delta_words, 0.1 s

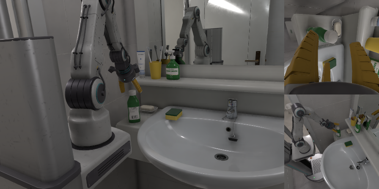R -69 270 1126, 17 77 62, 18 -64 75, 80. Camera 1308, -2 27 96, 100 6 0

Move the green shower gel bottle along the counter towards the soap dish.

R left 11 up 1 away 7 tipaway 1 ccw 1 tipleft 1 close 1
